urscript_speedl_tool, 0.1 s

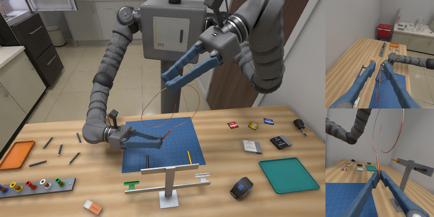R -13 463 318, 97 -6 -23, -23 -39 -89, 4. L 21 220 330, -78 57 -27, -26 10 96, 27. Camera 1462, 0 69 73, 100 -1 0

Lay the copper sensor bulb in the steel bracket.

speedl(in_tool([0.000, 0.000, 0.000, 0.00, 0.00, 0.00]), a=5) # right
rq_move(255) # right
speedl(in_tool([0.092, -0.019, -0.147, 0.00, 0.00, 0.00]), a=5) # left
rq_move(191) # left
